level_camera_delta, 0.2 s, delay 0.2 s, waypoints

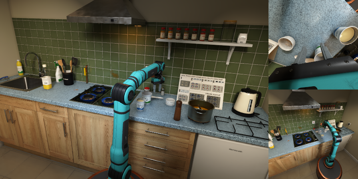R 223 548 1432, 0 100 0, -89 0 -46, 47. Base. Camera 720, 1 36 93, 100 -3 0

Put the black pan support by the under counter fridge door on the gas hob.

R501500499500500500500 B542384501
